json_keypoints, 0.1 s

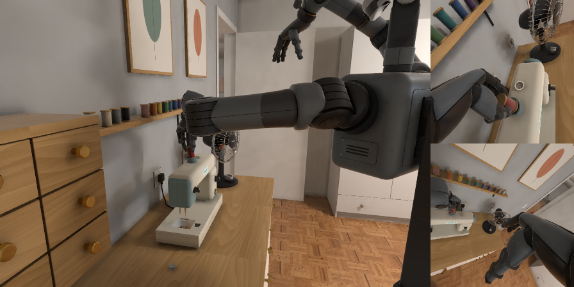R 439 -5 681, 0 0 -100, 100 0 0, 96, tips 17 -13 122, 29 106 124, 6 107 125, -18 107 121. L 678 295 321, -9 -5 -99, -100 1 9, 26, tips 17 -26 124, 25 -68 125, 6 -68 124, -14 -43 56. Camera -319 765 585, 84 -50 -22, -51 -86 -1
{"right": {"points": [438.5, -5.1, 801.1, 380.5, -4.9, 681.1, 496.5, -5.0, 681.1], "thumb": [16.8, -12.7, 121.9], "index": [29.1, 105.9, 123.5], "middle": [5.6, 107.0, 124.6], "ring": [-18.0, 106.8, 121.1]}, "left": {"points": [688.8, 300.3, 440.3, 655.3, 294.8, 322.9, 701.1, 294.3, 318.9], "thumb": [17.1, -25.6, 123.6], "index": [25.4, -68.0, 125.0], "middle": [5.6, -67.9, 124.5], "ring": [-13.6, -43.1, 56.4]}}

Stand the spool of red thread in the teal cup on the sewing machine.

{"right": {"points": [438.1, -4.9, 801.2, 380.1, -4.8, 681.2, 496.1, -4.8, 681.3]}, "left": {"points": [676.6, 291.5, 435.5, 659.4, 292.1, 315.7, 690.4, 292.2, 315.3], "thumb": [18.6, -37.8, 120.6], "index": [25.4, -61.0, 123.3], "middle": [5.6, -63.3, 123.3], "ring": [-13.5, -42.8, 56.5]}}
